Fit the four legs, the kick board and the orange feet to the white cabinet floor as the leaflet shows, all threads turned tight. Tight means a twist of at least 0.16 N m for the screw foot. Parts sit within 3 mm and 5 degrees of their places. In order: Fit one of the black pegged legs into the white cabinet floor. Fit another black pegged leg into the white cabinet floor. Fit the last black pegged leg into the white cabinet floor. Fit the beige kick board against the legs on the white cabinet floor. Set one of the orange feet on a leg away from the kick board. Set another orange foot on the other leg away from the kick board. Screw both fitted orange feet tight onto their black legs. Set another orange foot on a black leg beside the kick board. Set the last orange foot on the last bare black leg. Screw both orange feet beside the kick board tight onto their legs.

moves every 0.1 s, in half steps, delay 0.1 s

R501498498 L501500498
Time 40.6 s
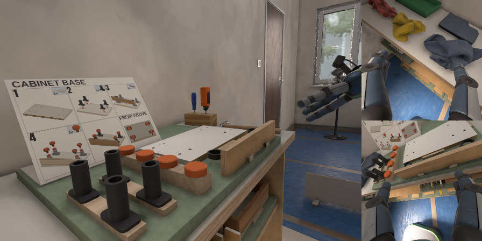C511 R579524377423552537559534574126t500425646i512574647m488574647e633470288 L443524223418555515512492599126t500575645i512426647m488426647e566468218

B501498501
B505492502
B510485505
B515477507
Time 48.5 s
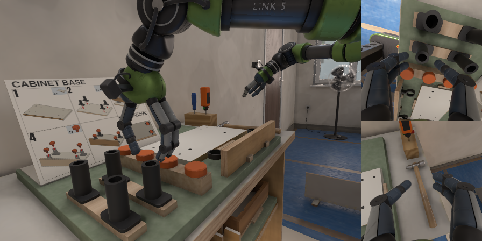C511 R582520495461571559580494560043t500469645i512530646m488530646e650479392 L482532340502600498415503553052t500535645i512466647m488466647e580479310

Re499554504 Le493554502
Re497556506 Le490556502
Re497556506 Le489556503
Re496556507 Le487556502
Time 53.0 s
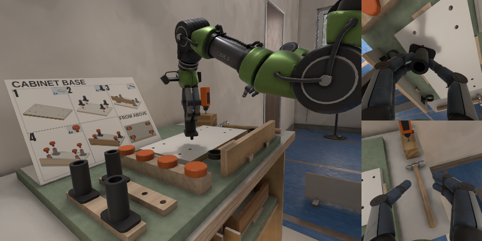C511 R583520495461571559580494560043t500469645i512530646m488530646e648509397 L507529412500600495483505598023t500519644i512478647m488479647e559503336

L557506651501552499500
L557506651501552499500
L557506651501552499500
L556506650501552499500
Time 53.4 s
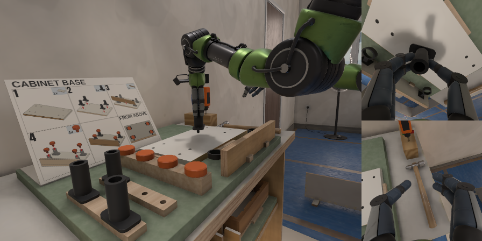C511 R583520495461571559580494560043t500469645i512530646m488530646e648509397 L516530437499600494513506599023t500519644i512478647m488479647e555496352

L554506646500550500500
L552506639500548500500
L546504619501542499500
R500498497 L536502594501534499500
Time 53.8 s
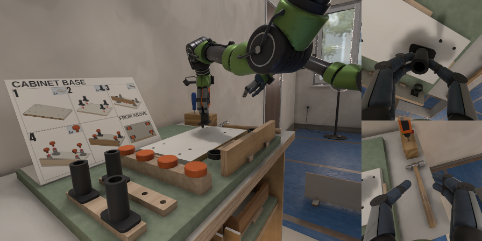C511 R583521495461571559580494560043t500469645i512530646m488530646e648509397 L525531461497600493539507592023t500519644i512478647m488479647e553483371

L522500563503522500500
L513500536503514500500
hold
hold
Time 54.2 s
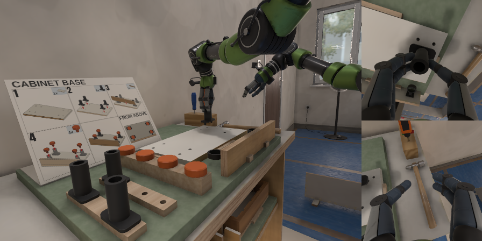C511 R583521495461571559580494560043t500469645i512530646m488530646e648509397 L529532472497600494551507586023t500519644i512478647m488479647e552475378

hold
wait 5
L498496496
hold
Lt500475489
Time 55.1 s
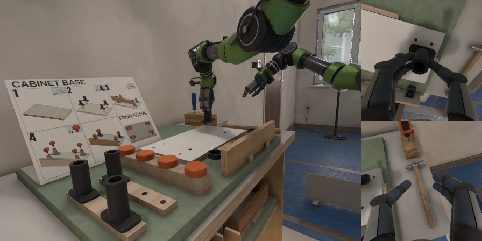C511 R583521495461571559580494560043t500469645i512530646m488530646e648509397 L529532472497600495552506585023t500519644i512478647m488479647e552475379

L500498497
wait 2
L496502502
L490506505
L482514511499498501500
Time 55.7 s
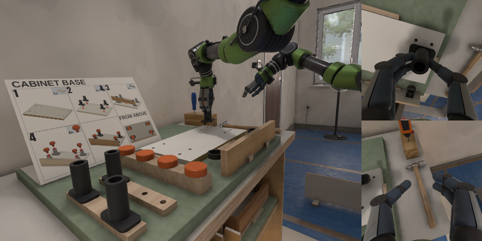C511 R583521495461571559580494560043t500469645i512530646m488530646e648509397 L528532472497600495552506585023t500519644i512479647m488479646e551474379

L477520514
L479524514499498501500
L486526506
L494528500
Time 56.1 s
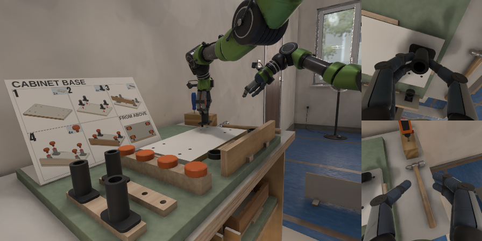C511 R582521495461571559580494560043t500469645i512530646m488530646e648509397 L525536475497600493551507586023t500519644i512479647m488479646e549467383

L499528499
L500524497
L501518496
L501510496
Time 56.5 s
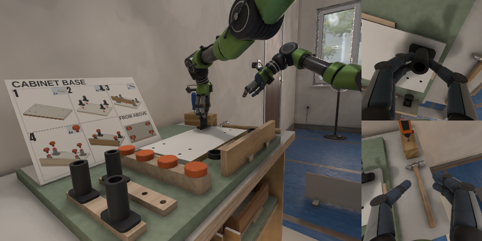C511 R583520495461571559580494560043t500469645i512530646m488530646e648509397 L524541475497600493550507586023t500519644i512479647m488479646e548465385

hold
hold
L501502496
hold
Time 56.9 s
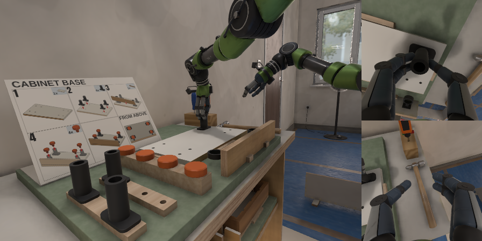C511 R583520495461571559580494560043t500469645i512530646m488530646e648509397 L524541475496600494551507586023t500519644i512479647m488479646e548464385

hold
Lt500487495i500513496m500513496
L501500496t500501500i500501500m500501500
L501498496t500501500i500499500m500499500
L501496496t500502500i500497500m500497500
L501490496t500503500i500496500m500497500
L501482496t500508500i500492500m500492500
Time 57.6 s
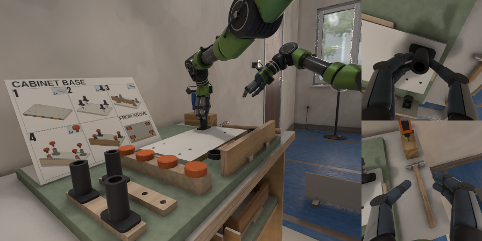C511 R582521495461571559580494560043t500469645i512530646m488530646e648509397 L525541475497600493551507586030t500523645i512475647m488476647e548465385

L501464496t500512501i500490500m500489500
L498448493501498501500m500492500
L492442482510494504500i500496500
L484444464519490506500
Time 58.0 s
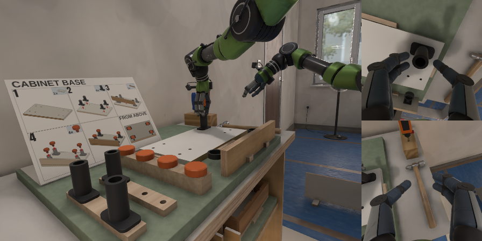C511 R583521495461571559580494560043t500469645i512530646m488530646e648509397 L524534475496600495550506587050t500534646i512466647m488467647e549469382

L468456436529482510500t500501500
L453468406536472511500
L437480379543464512500
L426484361547458513500
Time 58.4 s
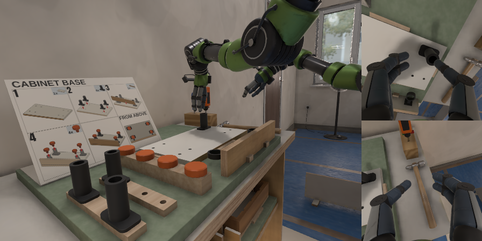C511 R582521495461571559580494560043t500469645i512530646m488530646e648509397 L517529464490599512538492592051t500535646i512466647m488466647e553489363

L420488353549454515500
L417490350547452513500
L417492350542452513500
L417494350536452511500
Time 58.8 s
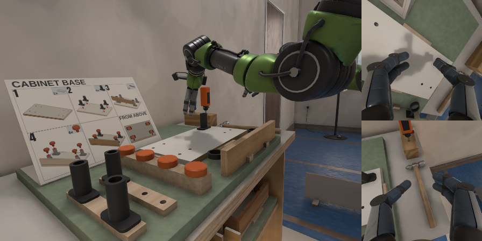C511 R582520495461571559580494560043t500469645i512530646m488530646e648509397 L504527441477591533515470594051t500535646i512466647m488466647e560504336

L416496351529452507500
L415498353520452502500
L416502354510452495500
L415504356499452489500
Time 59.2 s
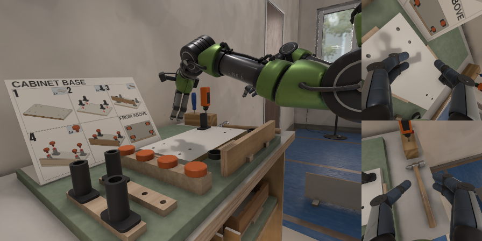C511 R582520495461571559580494560043t500469645i512530646m488530646e648509397 L490526418466586538492457590051t500535646i512466647m488466647e568508320

L413508357491452481500
L412510359483452474500
L412512359479450467500
L411512357475450462500
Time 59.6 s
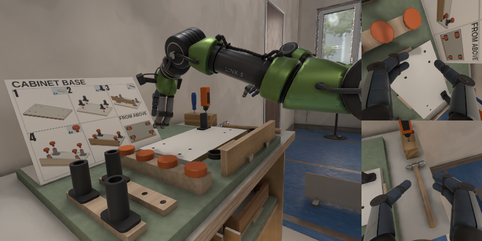C511 R582520495461571559580494560043t500469645i512530646m488530646e648509397 L477528395470592523463466587051t500535646i512466647m488466647e567508318

L411514357475450459500
L411516360475450456500
L421514372477454457500
L434510394480462460500
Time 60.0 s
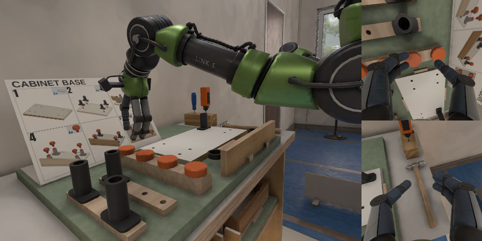C511 R582520495461571559580494560043t500469645i512530646m488530646e648509397 L463531372489599506436489576051t500535646i512466647m488466647e555505321

L451504420483472468500
L469502448489482482500
L486500471494490492500
hold
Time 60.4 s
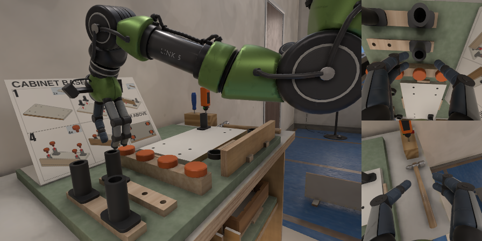C511 R582520495461571559580494560043t500469645i512530646m488530646e648509397 L457532362502600498426503567051t500535646i512466647m488466647e546502322

L500496494
hold
hold
hold
hold
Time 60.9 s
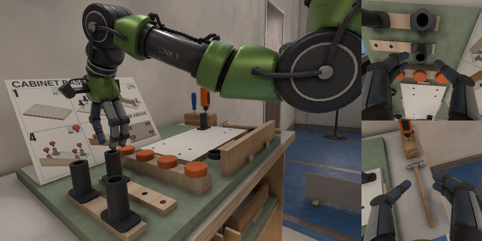C511 R582520495461571559580494560043t500469645i512530646m488530646e648509397 L456532361503600497426504567051t500535646i512466647m488466647e545502322

hold
L503498500
hold
L503500503
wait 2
L501498499
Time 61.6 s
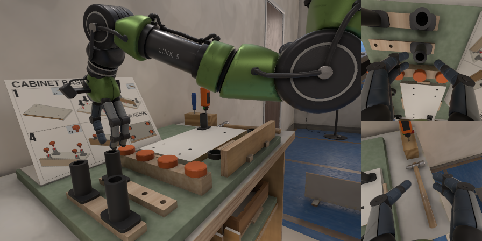C511 R582520495461571559580494560043t500469645i512530646m488530646e648509397 L457532362503600497426504567051t500535646i512466647m488466647e545502323

hold
L501500499t500496500i500505500m500505500
L501510499t500495500
L503524497t500495500i500505500m500505500
L503540497t500495500i500506500m500506500
L503548497t500495500i500506500m500506500
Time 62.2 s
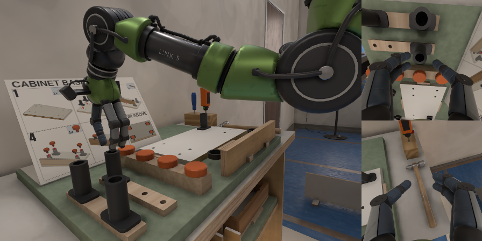C511 R582520495461571559580494560043t500469645i512530646m488530646e648509397 L457534362503600497426504567042t500530646i512471647m488471647e546503322

L501544499t500495500i500506500m500506500
L501534499t500495500i500506500m500506500
L501520499t500495500i500503500m500501500
Lt500495500i500500499
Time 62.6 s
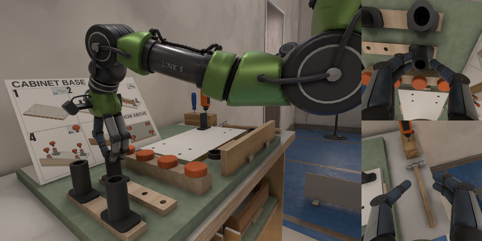C511 R582520495461571559580494560043t500469645i512530646m488530646e648509397 L457541361503600497426504567029t500524646i512477647m488477647e547503322

L501498499t500496498i500505498m500505498
L501486499t500486494i500515495m500516495
L501462499t500476489i500523492m500524491
L503438503t500473487i500524491m500524491
